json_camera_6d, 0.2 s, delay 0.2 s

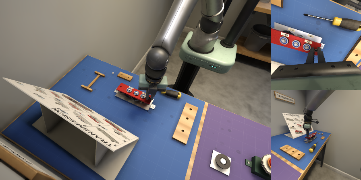R 65 31 700, -5 61 79, 100 8 0, 9. Camera 1496, 5 -61 -79
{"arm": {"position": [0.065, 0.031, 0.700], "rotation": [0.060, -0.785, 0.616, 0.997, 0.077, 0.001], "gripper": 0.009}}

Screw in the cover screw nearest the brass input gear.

{"arm": {"position": [0.064, 0.031, 0.699], "rotation": [0.844, -0.400, 0.359, 0.535, 0.682, -0.498], "gripper": 0.000}}
